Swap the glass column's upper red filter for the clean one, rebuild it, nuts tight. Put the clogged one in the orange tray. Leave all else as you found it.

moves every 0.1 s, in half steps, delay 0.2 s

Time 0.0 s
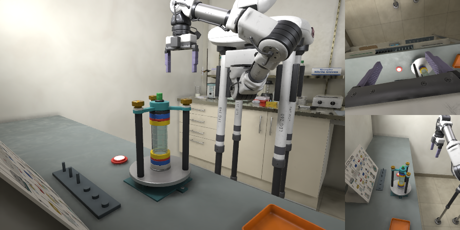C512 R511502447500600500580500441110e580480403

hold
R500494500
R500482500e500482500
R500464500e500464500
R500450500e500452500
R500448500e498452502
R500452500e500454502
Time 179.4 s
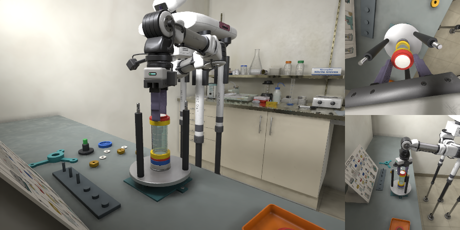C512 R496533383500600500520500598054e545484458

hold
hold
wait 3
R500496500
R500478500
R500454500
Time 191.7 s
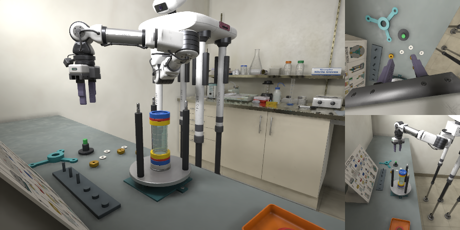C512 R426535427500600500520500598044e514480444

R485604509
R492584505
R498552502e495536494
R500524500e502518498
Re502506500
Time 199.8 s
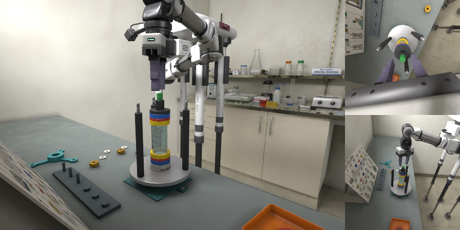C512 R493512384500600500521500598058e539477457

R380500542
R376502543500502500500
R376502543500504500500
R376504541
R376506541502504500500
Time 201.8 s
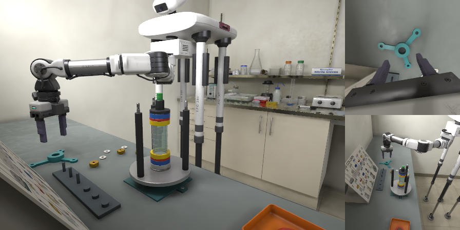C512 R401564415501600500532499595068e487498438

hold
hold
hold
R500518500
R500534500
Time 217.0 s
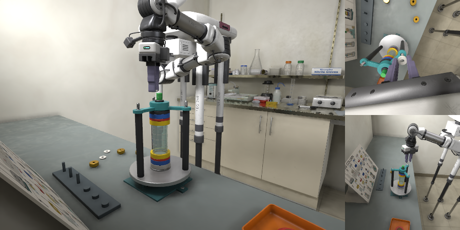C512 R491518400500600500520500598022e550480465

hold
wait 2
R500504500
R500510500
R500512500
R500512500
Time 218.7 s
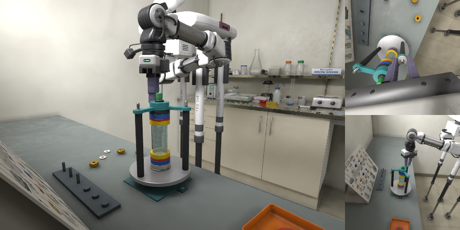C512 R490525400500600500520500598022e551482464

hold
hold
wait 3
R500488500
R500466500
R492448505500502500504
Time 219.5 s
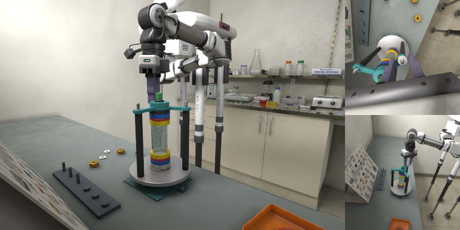C512 R490524400500600500520500598036e551482464

R479440516
R453450532
R425474550
R406498562
R398512569
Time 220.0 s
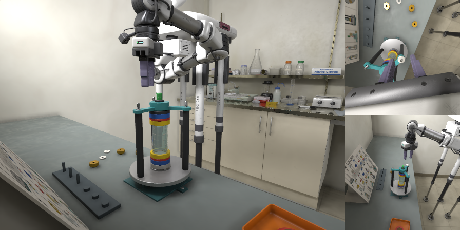C512 R481512406500600500521500598040e547475463

R400526568
R404540564
R415558557
R425574552
R434590544
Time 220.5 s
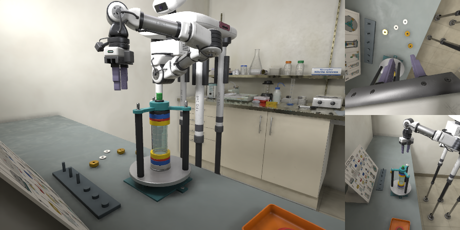C512 R456520423500600500521500598040e538475457

R445602535
R455612528
R466620521
R477622516
R485620511
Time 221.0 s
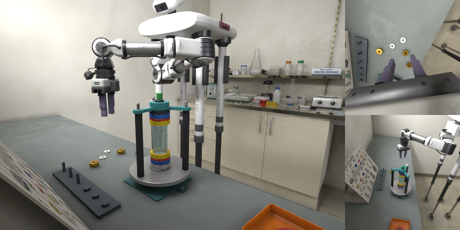C512 R443547432500600500521500598040e531485449

R490606505
R494584501
R498552500
R500522500
R500504500
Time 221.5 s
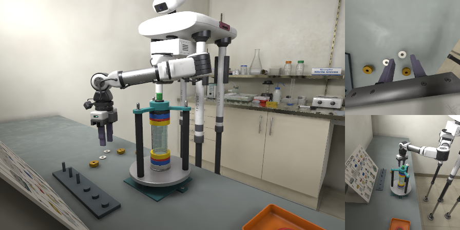C512 R440572433500600500521500598040e528496446

hold
R500500500500498500500
hold
hold
R500514500
R498528500
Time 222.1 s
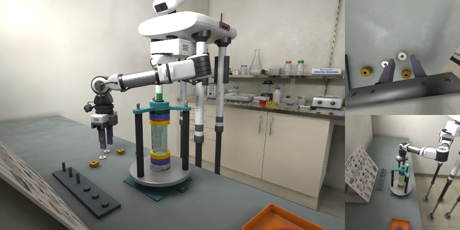C512 R440573433500600500520500598040e528497446

R498530500
R500522500
R500512500
hold
hold
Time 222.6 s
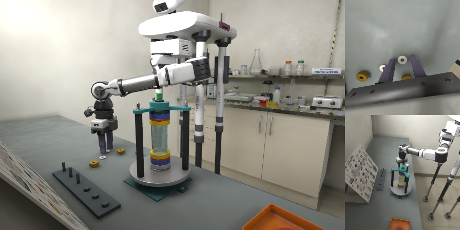C512 R440578433500600500520500598040e527500445

R500500500500500500474
hold
hold
hold
hold
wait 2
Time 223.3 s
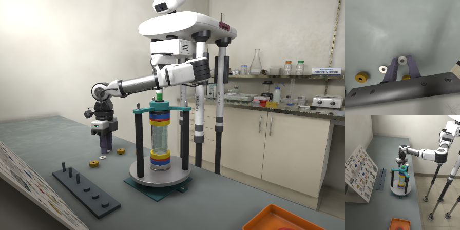C512 R440578433500600500520500598022e527500445

hold
R500478500
R500454500
R502424498
R506404495
R509388491
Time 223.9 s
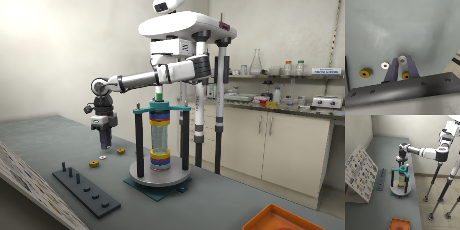C512 R440570433500600500520500598022e528495446

R511382487
R514382479
R521384472
R527390462
R534396453
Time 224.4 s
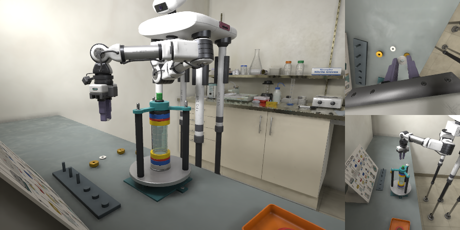C512 R443540429500600500520500598022e531480450

R539408441
R544420434
R551438424
R557452417
R562466409
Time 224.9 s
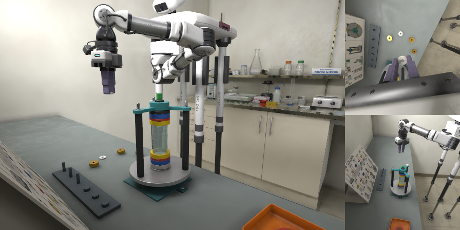C512 R454517413500600500520500598022e533473454

R567478403
R567492399498502500500
R569498400
R567502399
R565504403
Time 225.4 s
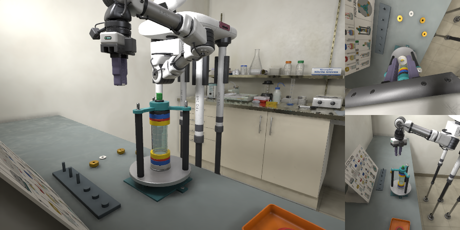C512 R471511388500600500521500598022e531474453

R555516416
R542526435
R523534462
R510536483
R502526496500500500500
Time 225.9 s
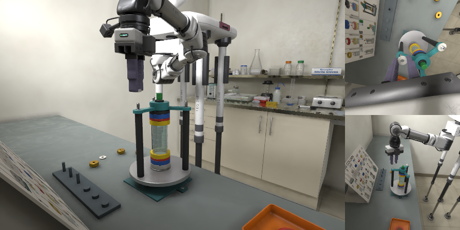C512 R484515370500600500521500598022e524478448

R500510500
hold
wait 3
R500504500
R500510500
R500512500
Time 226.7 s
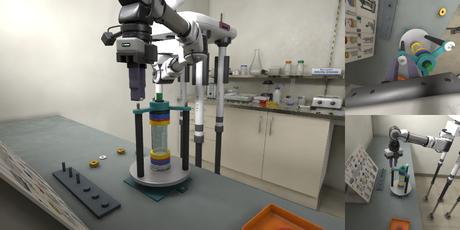C512 R485519369500600500521500598022e525479448

R500512500
R500512500
R500512500
R500512500
R500512500
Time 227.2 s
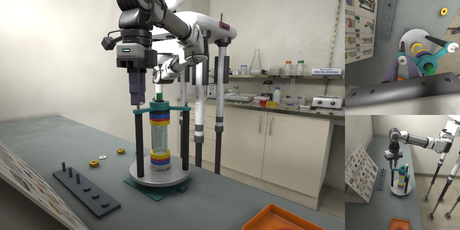C512 R484522369500600500521500598022e526481448

R500510500
R500510500
hold
hold
R500502498500500500514
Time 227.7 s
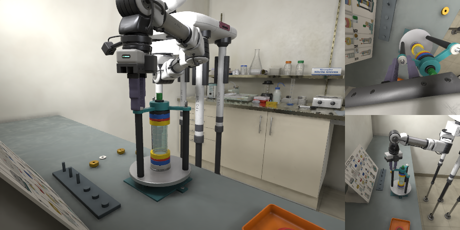C512 R484524369500600500521500598022e526482448

hold
hold
hold
R500496500
R500478500
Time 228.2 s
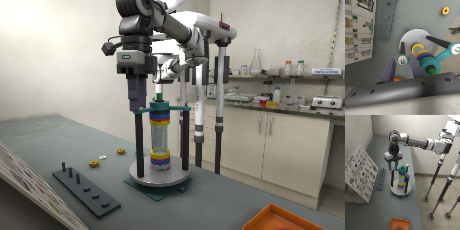C512 R484525369500600500521500598036e526482448

R498456502500500500504
R489442513
R477442528
R455460552
R437482573
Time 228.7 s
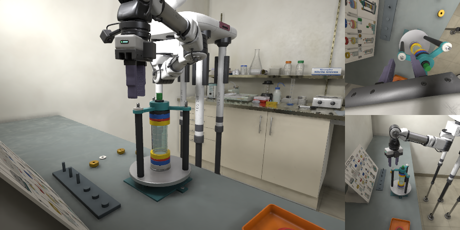C512 R482514372500600500521500598040e525477449

R426496586
R422500592
R422508594
R422518592
R426534584
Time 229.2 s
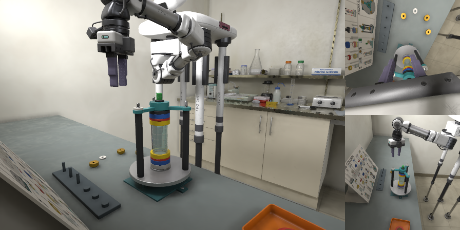C512 R464512393500600500521500598040e529474452

R435552577
R442572565
R451588556
R460602545
R469612535
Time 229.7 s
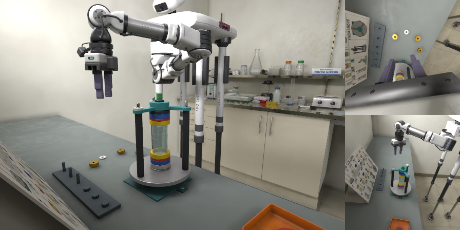C512 R447527412500600500521500598040e529478450

R476618526
R482620519
R489620513
R493612507500498500500
R496592504
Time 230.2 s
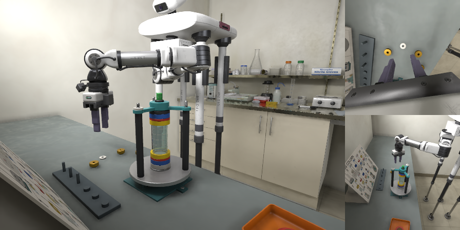C512 R442558418500600500521500598040e527491446

R498566502
R500534500e498524498
R500512500
hold
hold
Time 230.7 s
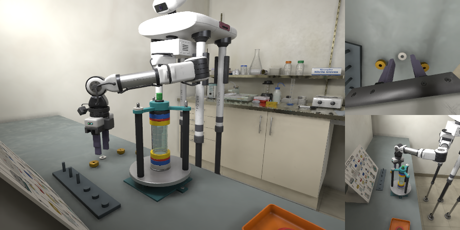C512 R441573419500600500520500598040e526499445

R500514500
R500528500
R500530500
R500522498
R500512500
hold
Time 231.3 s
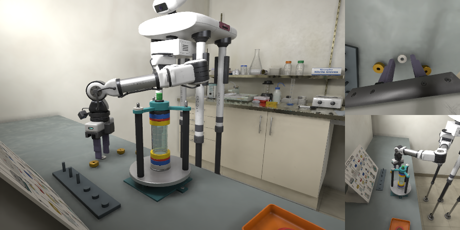C512 R441577419500600500520500598040e526502445

hold
R500500500500500500474
hold
hold
hold
hold
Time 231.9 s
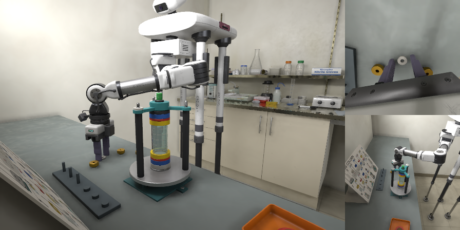C512 R441578419500600500520500598026e526502445

hold
R500500500500500500491
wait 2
R500476500
R500450500
R502418498
R506396497
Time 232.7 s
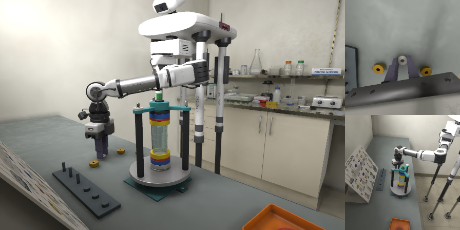C512 R441574419500600500520500598022e526500445

R510380495
R515374493
R523374490
R529378484
R542384478500500500500
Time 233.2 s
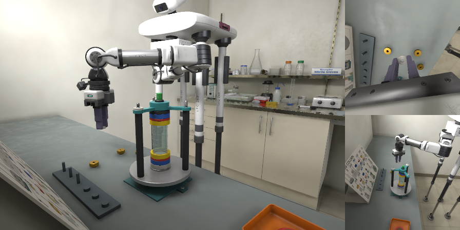C512 R444543417500600500520500598022e529484448

R551392472
R565406466
R576420458
R589442449
R597464446
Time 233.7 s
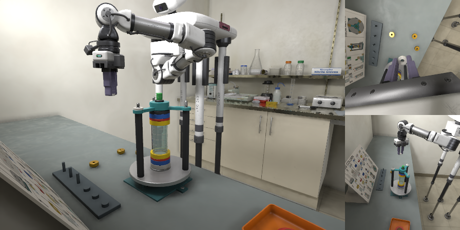C512 R459517410499600500520500598022e535474455

R606482441
R610494439
R612500437
R612502437
R612502437
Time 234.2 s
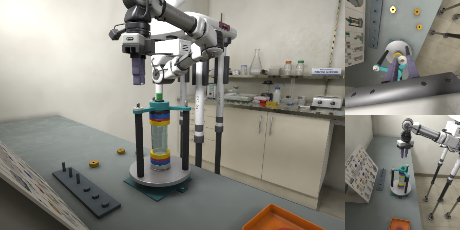C512 R486511395499600501520500598022e543475461

R608502439
R593512448
R574522458
R542534476
R517536489
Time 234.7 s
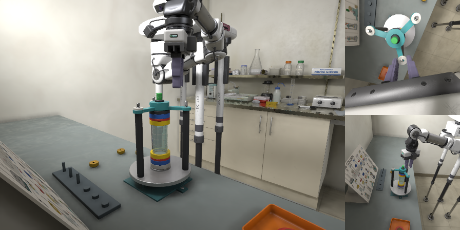C512 R512514381499600501520500598022e545478461

R502524496
hold
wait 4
R500502502
hold
hold
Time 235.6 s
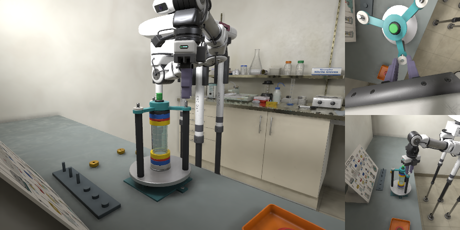C512 R514519379500600500520500598022e546480461

hold
R500502500
R498506500
R500510500
R500512500
R500512500
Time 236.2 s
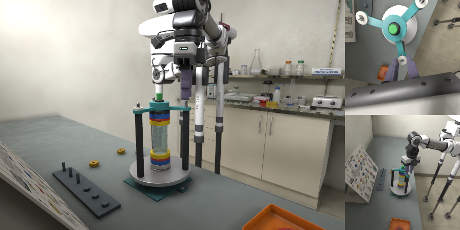C512 R514520379500600500520500598022e547481461

R500510500
R500510500
R500512500
R500512500
R500512500
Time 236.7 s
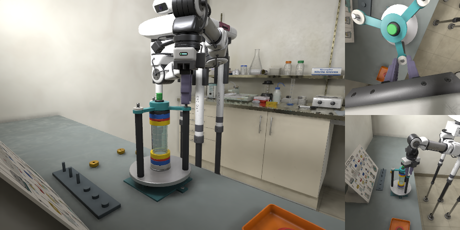C512 R514523379500600500520500598022e547482461

R500508500
R500504500
hold
hold
R500502500500500500514
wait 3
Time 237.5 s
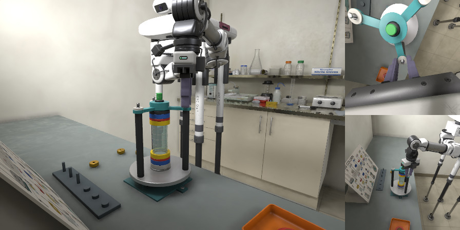C512 R514524379500600500520500598022e548483461

hold
hold
R500488500
R500468500
R492448503500490500510
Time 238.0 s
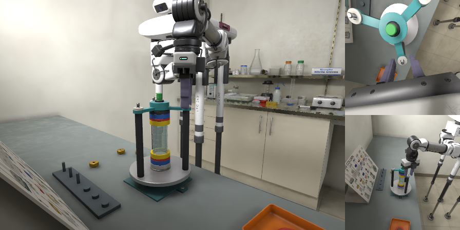C512 R514524379500600500520500598036e548483461

R479440508500470500500
R455450514500456500500
R424472523500452500500
R399490531500452500500
R388498536500452500500
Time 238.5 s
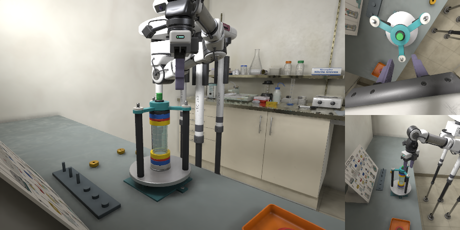C512 R505512382500600500493500600046e544476460

R384500538500452500500
R382500540502452500500
R382500538502452502500
R386504536500452502500
R393516535500452502500
